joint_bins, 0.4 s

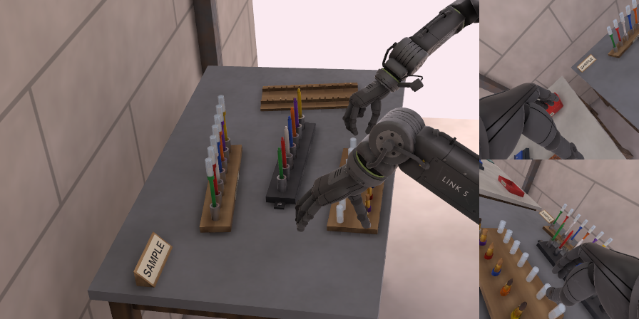R joints 15 75 -43 141 31 -41 50, 381 -167 907, 11 25 -96, 88 43 21, 22, tips 12 22 105, 20 56 105, 5 57 105, -8 34 55, -18 33 50. L joints -66 73 94 125 88 -81 18, 363 437 1117, 0 0 -100, -100 0 0, 81, tips 13 10 103, 18 -89 104, 3 -90 105, -11 -90 102, -24 -88 86. Torso joints 725. Base. Camera 217 1435 1929, 23 -80 -56, -97 -22 -9

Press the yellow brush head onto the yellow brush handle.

158 119 110 125 177 101 54 70 128 128 128 128 128 128 128 128 128 128 128 128 128 128 128 128 128 128 128 128 128 128 255 128 128 128 128 128 128 128 128 128 128 128 128 128 128 128 128 128 128 128
